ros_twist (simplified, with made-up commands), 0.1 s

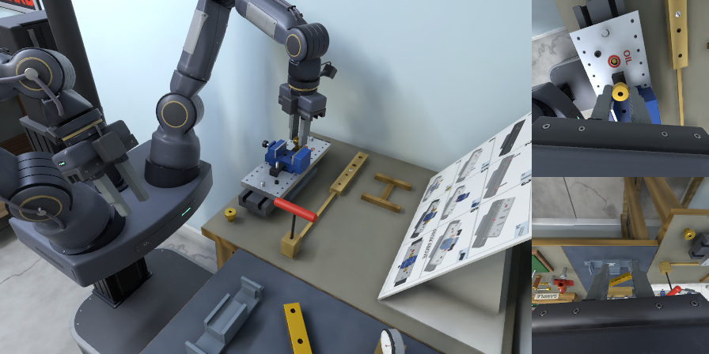R 315 -172 160, 49 5 -87, -11 99 0, 30. L 404 241 107, -1 0 -100, 93 -37 0, 23. Base. Camera 729 -432 547, -42 68 -60, 84 54 2

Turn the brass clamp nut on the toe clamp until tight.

right_twist: {linear: {x: 0.000, y: 0.000, z: 0.000}, angular: {x: 0.00, y: 0.00, z: 0.00}}
right_gripper: {position: 0.030}
left_twist: {linear: {x: -0.003, y: 0.000, z: 0.000}, angular: {x: 0.01, y: -0.02, z: -2.13}}
left_gripper: {position: 0.000}
cmd_vel: {linear: {x: 0.000, y: 0.000}, angular: {z: 0.00}}
